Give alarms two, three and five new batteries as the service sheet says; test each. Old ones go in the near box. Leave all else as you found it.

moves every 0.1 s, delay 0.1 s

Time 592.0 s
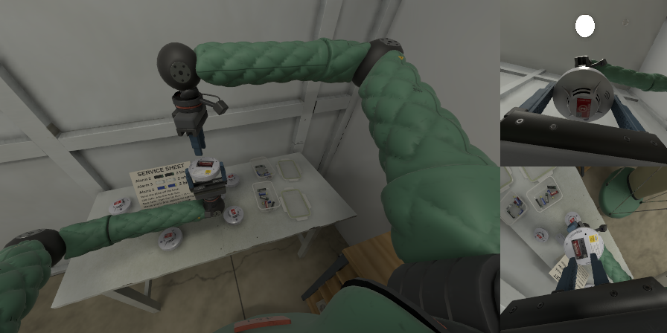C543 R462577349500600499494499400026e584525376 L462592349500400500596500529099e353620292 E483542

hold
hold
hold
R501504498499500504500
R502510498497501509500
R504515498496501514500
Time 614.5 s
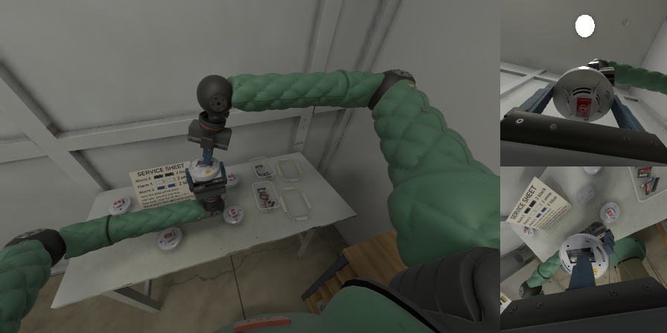C543 R464590351473596500596527494000e601542374 L462592349500400500596500529099e353620292 E483542

R499489499500500500526
R500481501e499490499
R508484511500498499500
R516495524501496498500
R526511537500494498500
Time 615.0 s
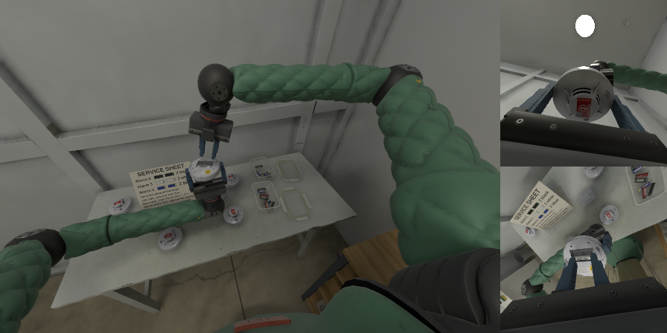C543 R466585354474597499597526495026e603539373 L462592349500400500596500529099e353620292 E483542

R532523546500493497500
R535528550501492496500e525520490
R534528550501492496500e523515490
R534528551501492496500e520515491
R533527549502492496500e515516493
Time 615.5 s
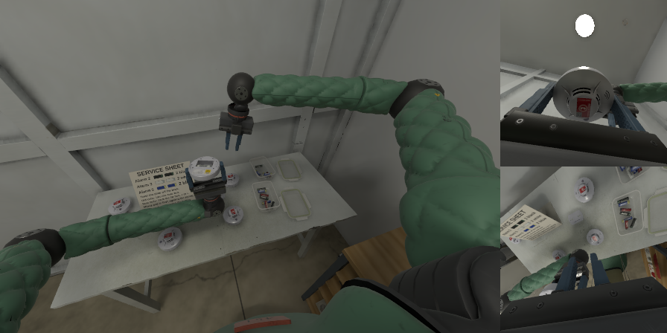C543 R483597380480598496598520509026e618546366 L462592349500400500596500529099e352619292 E483542

R534528551502492496500e512514494
R534529550502492496500e508514496
R533528551502492496500e504513498
R533528550502492496500e500510500
R532531548502492496500
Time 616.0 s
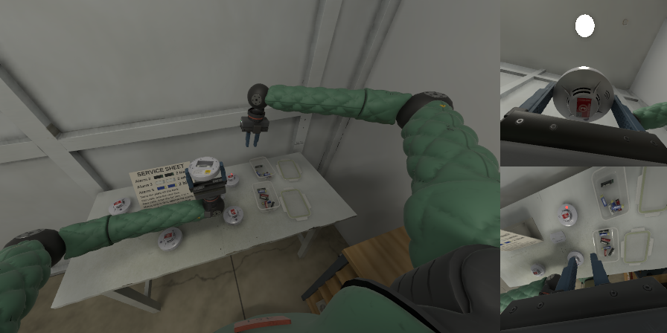C543 R502614408487599496596513525026e626553362 L462592349500400500596500529099e352620292 E483542

R529532544502493496500
R526536539503492496500
R521540533503492497500
R515548523503492497500e485518508
R508553512503492497500e484519508
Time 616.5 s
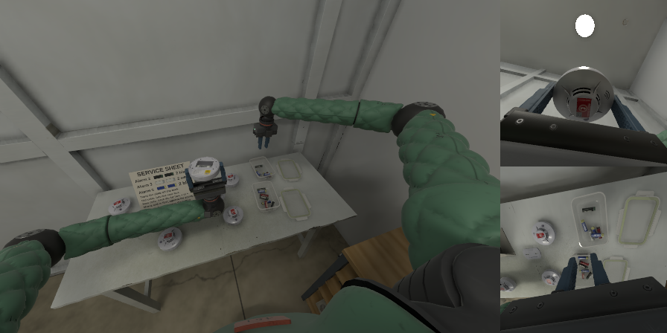C543 R517635430494600497592507539026e626560362 L462592348500400500596500529099e352620291 E483542

R503552505503493497500e483521508
R500545501503494497500
R499532499502495498500
R499519498501497499500
R499507499
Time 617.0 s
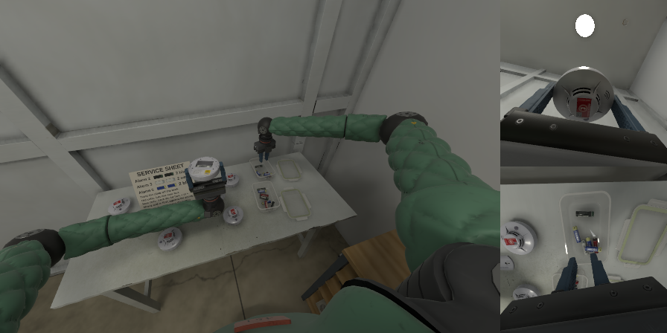C543 R519659432499600500587501550026e621569364 L462592348500400500596500529099e352620291 E483542

R499501498
R499498498501500500500
hold
hold
hold
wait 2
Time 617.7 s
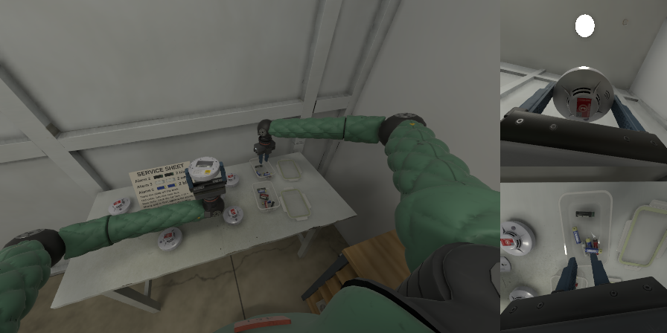C543 R518660432499600501587500550026e621570364 L462592348500400500596500529099e352620291 E483542

R499498499
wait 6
R499506499500499500474
R499515499
R499527499
R499534499500500499500e483517506
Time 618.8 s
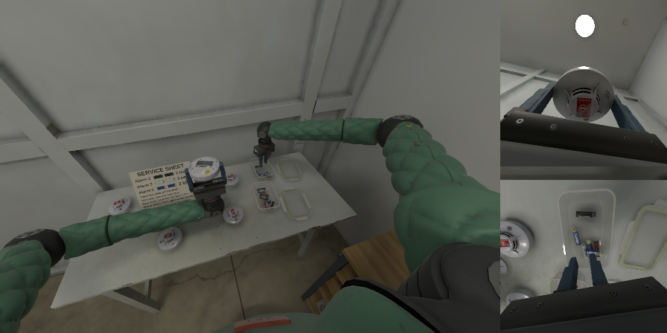C543 R518665432499600501586500551012e620571364 L462592348500400500596500529099e352620292 E483542

R499536498e482518506
R499532499500499500500e485518504
R500523499e488515503
R500514498
R499507498
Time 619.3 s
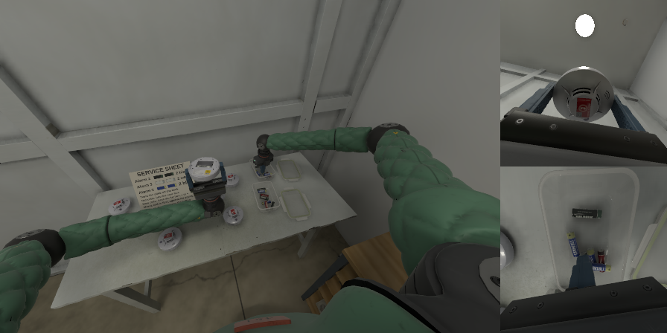C543 R518682432500600500586500551000e616579365 L462592348500400500596500529099e352620291 E483542

R500506499
R500504499
R499502499
R497500503
R495499506
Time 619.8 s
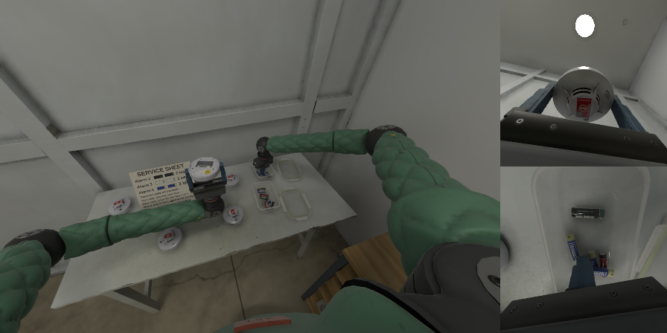C543 R518685432500600500586500551000e615581365 L462592348500400500596500529099e352620291 E483542

R494498508
R494498508
R494498508
R494498508
R495498508
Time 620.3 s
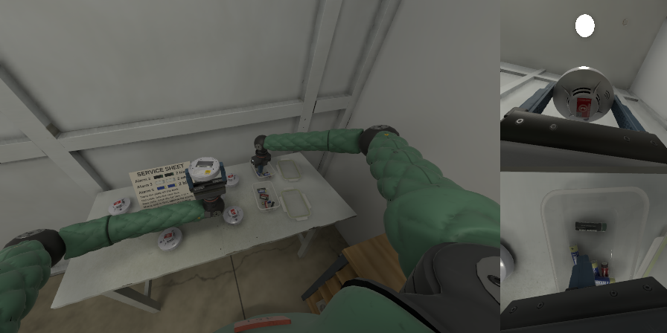C543 R515685437500600500586500551000e611582367 L462592348500400500596500529099e352620291 E483542

R494498508
R494498508
R494498508
R494498508
R494498508
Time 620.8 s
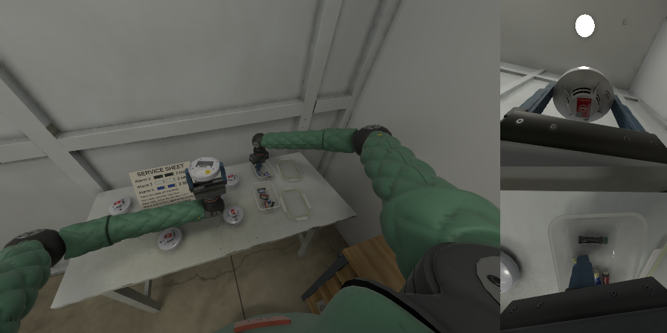C543 R512685442500600500586500551000e606583369 L462592348500400500596500529099e353620291 E483542

R496497504
R498496500
R500496499
hold
hold
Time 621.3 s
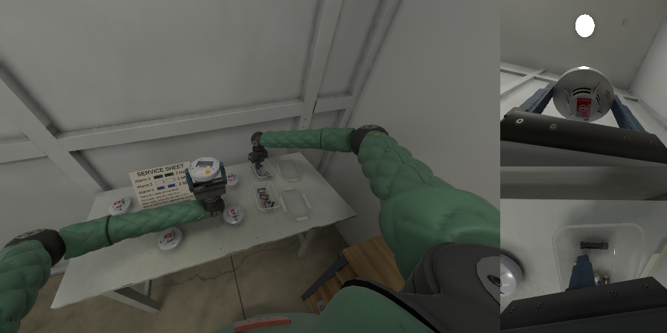C543 R511685444500600500586500551000e604583369 L462592348500400500596500529099e353620291 E483542

hold
R499494499e492499503
R500490499
R500487499
R500488498
R499487498
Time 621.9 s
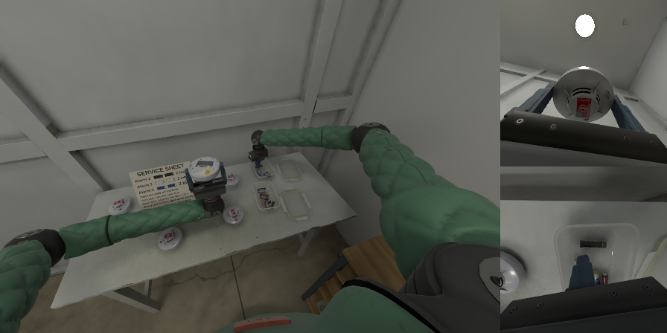C543 R511682444500600500586500551000e605580370 L462592348500400500596500529099e353620291 E483542

R499488499500501500500
R499488499501505500500
R500488499502511501500
R499488500504517502500
R499489499506522502500
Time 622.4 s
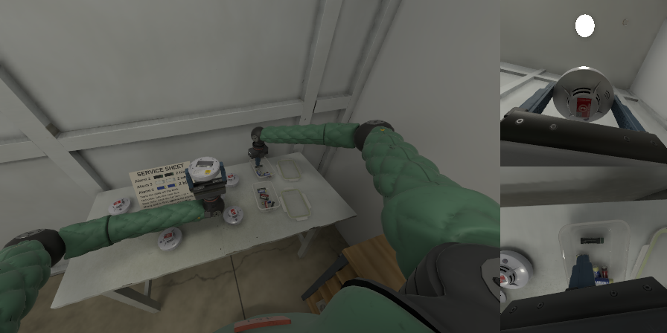C543 R511676444499600502590500544000e607578369 L462592348500400500596500529099e353620291 E483542

R498490498507524502500e500499500
R497491496507524501500e498498501
R496491496506524501500e495501502
R496492495506524500500e494503502
R496492494507524499500e492502503
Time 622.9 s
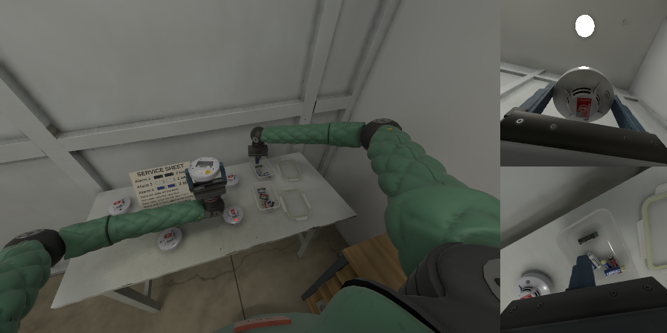C543 R510672444500599514600500502000e610576368 L462592348500400500596500529099e352620291 E483542

R496492493507524499500
R497492493507524498500
R497492493506525498500
R497492493506524497500
R497492493506524496500
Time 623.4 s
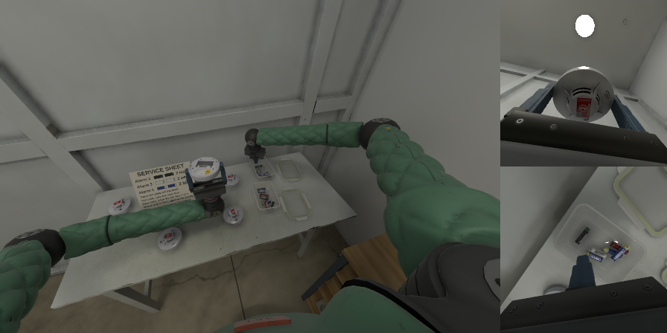C543 R508669441511596524591500458000e609576369 L462592348500400500596500529099e352620291 E483542

R496492492506524496500e479501508
R497491491505524496500
R498491491504522495500
R497493491503518495500
R497493492502514496500
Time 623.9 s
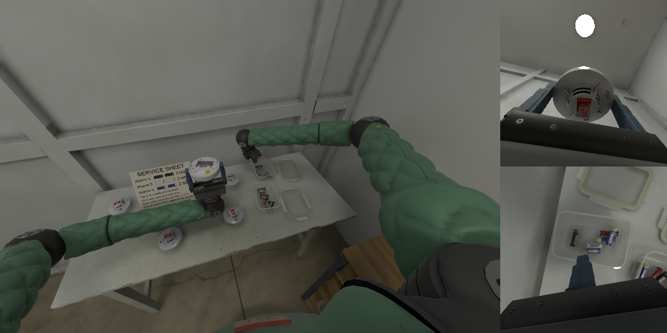C543 R507665437529593525564500423000e602576372 L462592348500400500596500529099e353620291 E483542

R497493493501510498500
R498495495501506499500
hold
hold
hold
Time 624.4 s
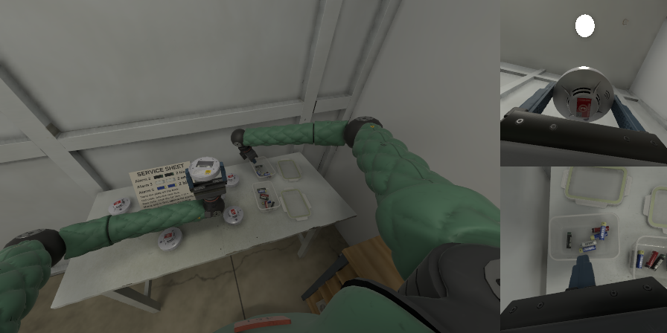C543 R506663434536591522551500414000e598577373 L462592348500400500596500529099e353620292 E483542

hold
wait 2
R501499498499504501500
R504501498499509502500
R505503498499515504500
R504504497498520505500
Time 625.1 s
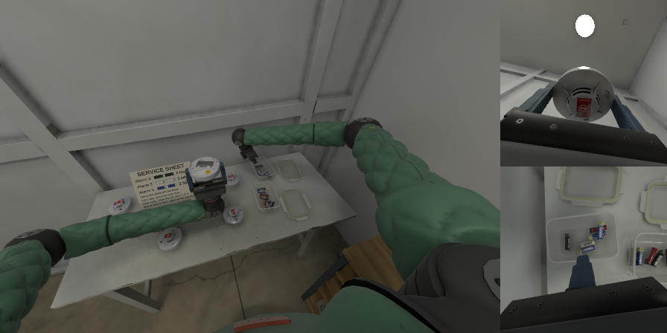C543 R508664434536592517543500410000e598578373 L462592348500400500596500529099e353620292 E483542

R503504496498521505500
R504504496498522506500e496510499
R504503497499521506500
R503503497500521506500
R502503497500521506500
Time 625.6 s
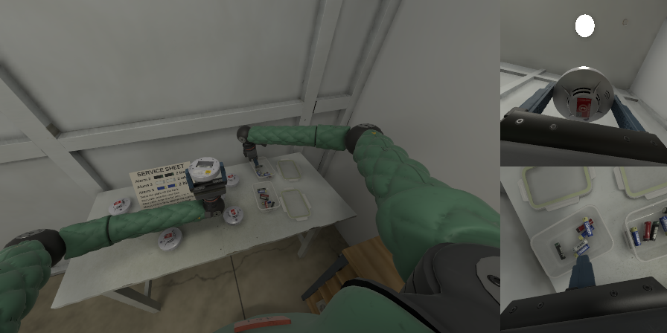C543 R510667433529596501504500400000e600582371 L462592348500400500596500529099e353620291 E483542

R503503498501521506500
R503503498501521506500
R503503498501522506500
R503503498502522506500e503509497
R502503499503521505500
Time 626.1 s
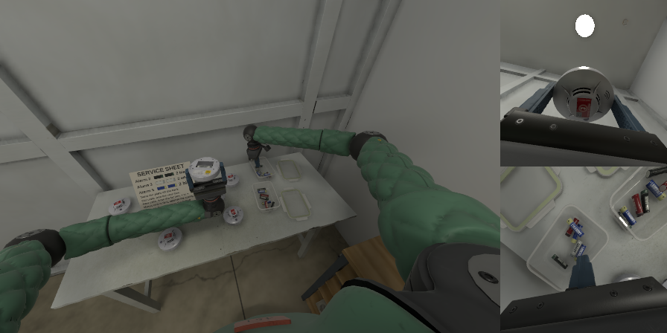C543 R511670433517598493464500407000e605588368 L462592348500400500596500529099e353620291 E483542

R502502499503521505500
R502503499503521505500
R503503500504521505500
R502503500504521505500
R502504499504520504500
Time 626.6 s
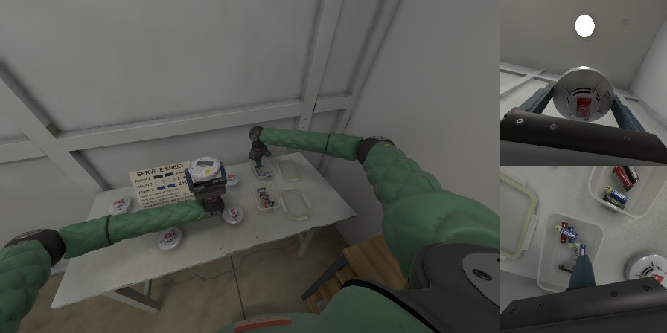C543 R513672433505600495431500428000e611591364 L462592348500400500596500529099e352620291 E483542

R501504499504516503500e500506498
R501504500503512502500
R501504500502509502500
R501504499501505501500
R501503499
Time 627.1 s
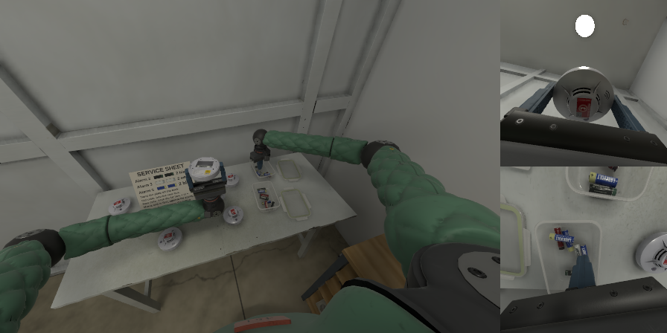C543 R514675433500600499415500447000e615593362 L462592348500400500596500529099e352620291 E483542

R501504499
R501504499
R500504499
R499505499
R500505499
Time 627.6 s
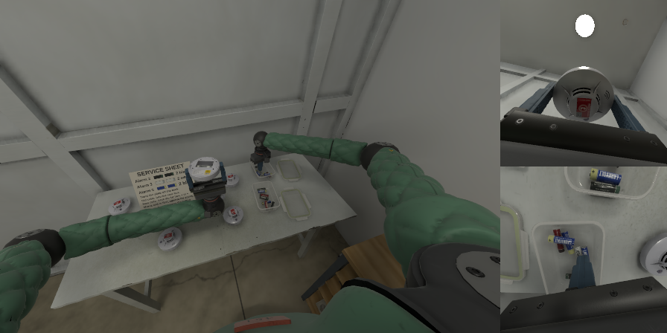C543 R514678434500600500415500447000e615595361 L462592348500400500596500529099e352620291 E483542

R500505499
R499505498
R499505498
R499504499
R499504499
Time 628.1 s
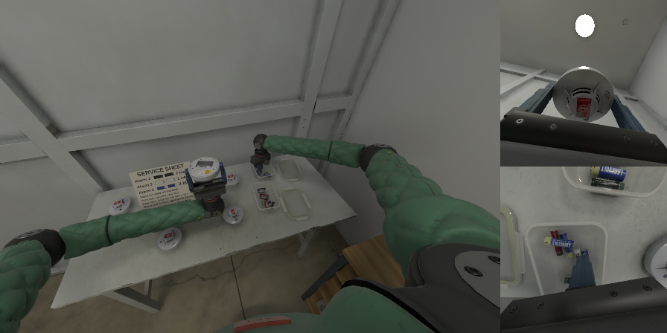C543 R514682434500600500415500447000e614597361 L462592348500400500596500529099e352620291 E483542

hold
hold
hold
R500501499
R500504499
R499504499
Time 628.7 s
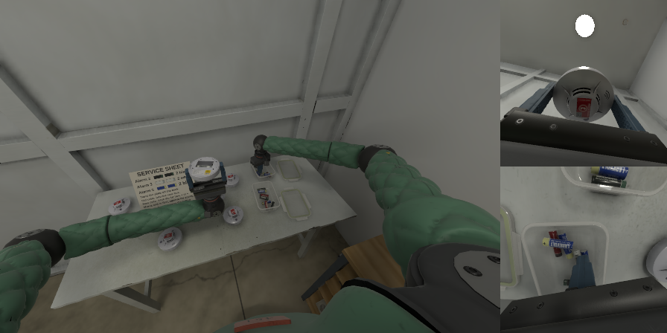C543 R514684434500600500415500447000e614597361 L462592348500400500596500529099e352620292 E483542

R499502499
R497500502
R495499506
R494498508
R494498508
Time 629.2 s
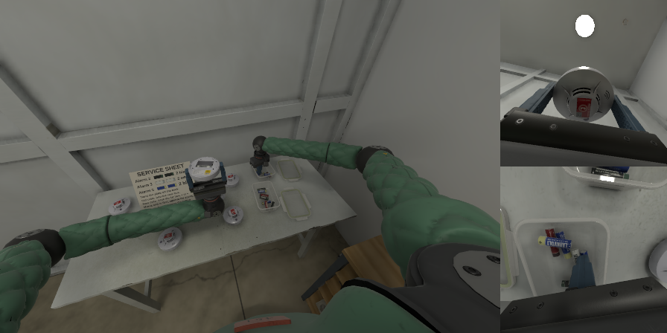C543 R513685435500600500415500447000e612599361 L462592348500400500596500529099e352620292 E483542

R494498508e483501507
R494498508e483501507
R494498508e482503507
R494499508
R494498508
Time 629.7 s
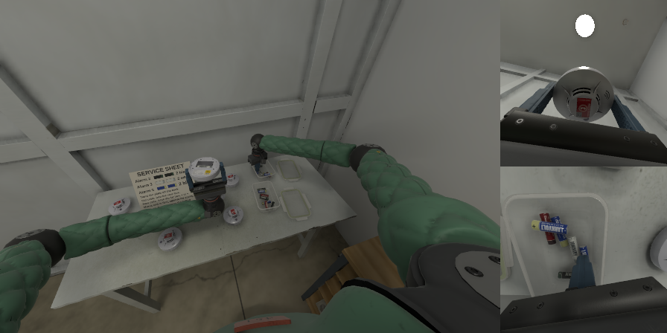C543 R510685440500600499415500447000e607598364 L462592348500400500596500529099e353620291 E483542

R495498507
R497497504
R499494501
R499486499
R500478498
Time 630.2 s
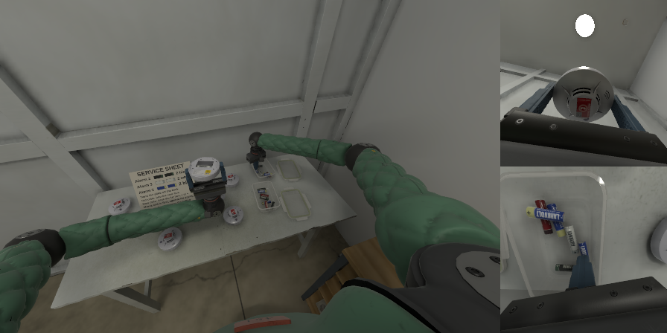C543 R508685443500600499415500447000e604598365 L462592348500400500596500529099e353620291 E483542

R502469497
R504463495500501500500e504486503
R508465492
R512471489
R512477490500501500500
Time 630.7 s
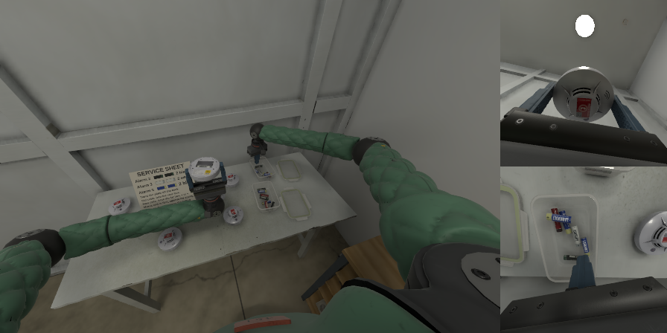C543 R510670442500600500415500448000e609592365 L462592348500400500596500529099e353620291 E483542

R508484492
R503491495
hold
hold
hold
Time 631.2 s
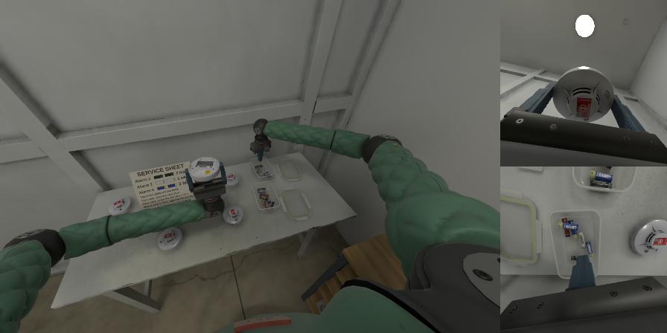C543 R514663439500600500414500449000e615589363 L462592348500400500596500529099e352620292 E483542

R500498499
hold
hold
hold
R501506497500495500536
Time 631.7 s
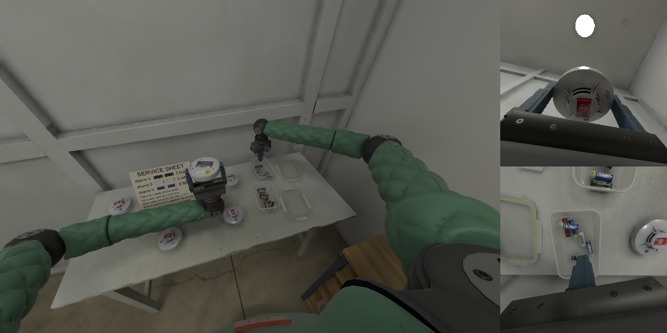C543 R514663439500600500414500449000e615589363 L462592348500400500596500529099e352620291 E483542

R503515495500489500500
R505527494500487499500
R505534493501488499500e493514499
R502535495501492500500e491514500
R501530497
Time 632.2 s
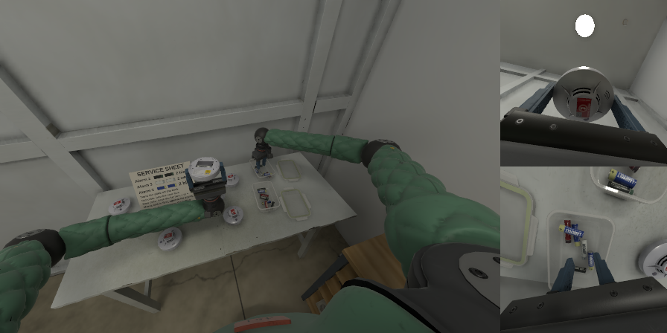C543 R516676437501600500425501434036e615592362 L462592348500400500596500529099e352620291 E483542

R500522498500500500500
R499514499
R499509498
R500508498
R500504499
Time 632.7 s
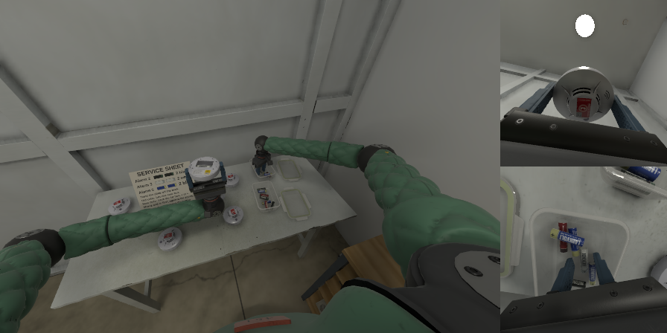C543 R516686436500600500426500433036e613597361 L462592348500400500596500529099e352620291 E483542

hold
hold
R499498499500500500464
hold
hold
hold
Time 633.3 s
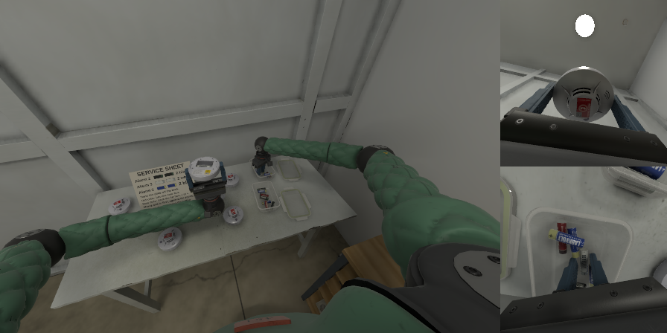C543 R516688436500600500426500433015e613598361 L462592348500400500596500529099e352620291 E483542

hold
hold
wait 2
R500490499
R500480499
R500466499
